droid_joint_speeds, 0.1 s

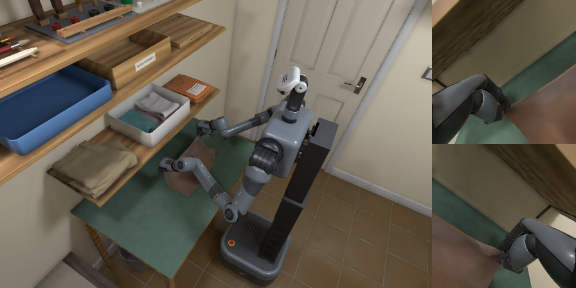R joints 20 41 -53 104 -11 -62 76, 584 -141 141, 26 -3 -96, 96 -9 26, 0, tips 16 33 123, 24 50 125, 6 49 126, -13 48 121. L joints 2 26 -23 105 -1 -50 35, 591 222 140, 25 -2 -97, -97 1 -25, 0, tips 14 -48 120, 24 -48 123, 6 -60 125, -13 -50 121. Torso joints 748. Base. Camera -58 998 1365, 29 -64 -71, -88 -47 7

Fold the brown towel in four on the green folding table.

[0.03, 0.16, 0.10, 0.45, 0.41, -0.35, -0.32, 1.00, 0.000, 0.000, 0.000, 0.000, 0.000, 0.000, 0.000, 0.000, 0.000, 0.000, 0.000, 0.000, 0.00, 0.14, 0.04, 0.42, 0.23, -0.52, -0.08, 1.00, 0.000, 0.000, 0.000, 0.000, 0.000, 0.000, 0.000, 0.000, 0.000, 0.000, 0.000, 0.000, -0.001, 0.000, 0.000, 0.00]
